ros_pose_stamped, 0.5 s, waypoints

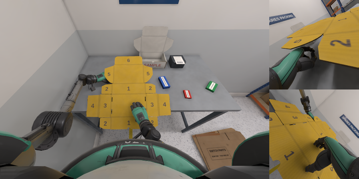R 317 -11 861, 48 3 -88, 79 43 44, 83, tips 15 -3 125, 21 96 125, 4 96 126, -13 97 122, -28 97 106. L 594 191 853, 27 -38 -89, -52 72 -47, 0, tips 33 -78 95, 29 -110 121, 5 -40 64, -10 -38 58, -22 -37 55. Base. Head 0 52. Camera 86 -1 1419, 60 0 -80, 0 -100 0
right_pose: {position: {x: 0.3171, y: -0.0107, z: 0.8609}, orientation: {x: 0.514, y: 0.822, z: 0.142, w: 0.200}}
right_gripper: {position: 0.0834}
right_thumb: {thumb_x: 0.0151, thumb_y: -0.0026, thumb_z: 0.1249}
right_index: {index_x: 0.0214, index_y: 0.0959, index_z: 0.1254}
right_middle: {middle_x: 0.0039, middle_y: 0.0958, middle_z: 0.1256}
right_ring: {ring_x: -0.0126, ring_y: 0.0966, ring_z: 0.1219}
right_little: {little_x: -0.0280, little_y: 0.0968, little_z: 0.1063}
left_pose: {position: {x: 0.5936, y: 0.1912, z: 0.8534}, orientation: {x: -0.297, y: 0.924, z: -0.229, w: 0.070}}
left_gripper: {position: 0.0000}
left_thumb: {thumb_x: 0.0328, thumb_y: -0.0776, thumb_z: 0.0945}
left_index: {index_x: 0.0290, index_y: -0.1096, index_z: 0.1213}
left_middle: {middle_x: 0.0053, middle_y: -0.0401, middle_z: 0.0638}
left_ring: {ring_x: -0.0100, ring_y: -0.0376, ring_z: 0.0584}
left_little: {little_x: -0.0223, little_y: -0.0374, little_z: 0.0546}
base: {forward: 0.0000, left: 0.0000, turn_left: 0.000}
head: {pan: -0.001, tilt: 0.899}

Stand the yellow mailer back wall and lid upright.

right_pose: {position: {x: 0.3216, y: -0.0107, z: 0.8645}, orientation: {x: 0.527, y: 0.843, z: 0.064, w: 0.088}}
right_gripper: {position: 0.0838}
right_thumb: {thumb_x: 0.0150, thumb_y: -0.0024, thumb_z: 0.1247}
right_index: {index_x: 0.0213, index_y: 0.0961, index_z: 0.1254}
right_middle: {middle_x: 0.0040, middle_y: 0.0960, middle_z: 0.1256}
right_ring: {ring_x: -0.0126, ring_y: 0.0968, ring_z: 0.1219}
right_little: {little_x: -0.0276, little_y: 0.0963, little_z: 0.1064}
left_pose: {position: {x: 0.5859, y: 0.1838, z: 0.8634}, orientation: {x: -0.270, y: 0.905, z: -0.315, w: 0.094}}
left_middle: {middle_x: 0.0053, middle_y: -0.0400, middle_z: 0.0643}
left_ring: {ring_x: -0.0100, ring_y: -0.0373, ring_z: 0.0593}
left_little: {little_x: -0.0222, little_y: -0.0375, little_z: 0.0546}
base: {forward: 0.0000, left: -0.0001, turn_left: 0.000}
head: {pan: -0.002, tilt: 0.899}
